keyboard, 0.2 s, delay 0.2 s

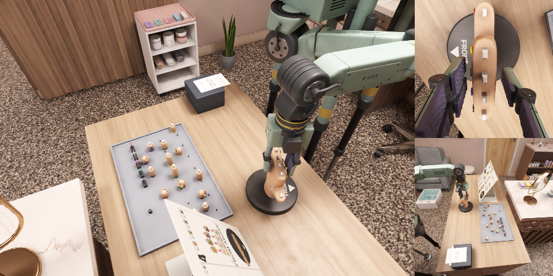R 154 529 390, -1 100 0, -100 -1 -1, 42. Base. Camera 658, -3 74 67, 100 3 0

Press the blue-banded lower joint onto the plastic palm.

> r14
